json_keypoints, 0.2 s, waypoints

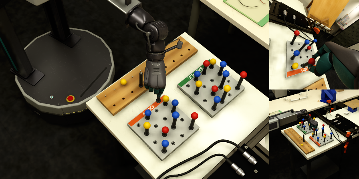R 771 -186 151, 0 0 -100, 57 -82 -1, 5, tips 17 28 122, 15 64 123, 7 33 70, -8 29 64, -18 31 57. Base. Camera 1087 -784 1239, -31 43 -85, 82 57 -1
{"arm": {"points": [771.4, -186.8, 271.0, 763.8, -176.0, 151.1, 778.2, -196.7, 151.0], "thumb": [16.6, 28.5, 121.9], "index": [15.5, 64.4, 122.5], "middle": [7.0, 32.9, 70.3], "ring": [-7.9, 28.9, 63.7], "little": [-17.5, 31.4, 56.5]}, "base": [0.0, 0.0, 0.000]}

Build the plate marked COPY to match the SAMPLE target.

{"arm": {"points": [776.3, -201.1, 247.0, 770.9, -193.1, 127.0, 782.4, -209.5, 127.0], "thumb": [16.9, 38.5, 119.0], "index": [16.5, 57.0, 121.5], "middle": [7.0, 32.9, 70.1], "ring": [-8.7, 29.1, 62.7], "little": [-17.0, 31.6, 57.2]}, "base": [-0.1, -0.1, 0.000]}
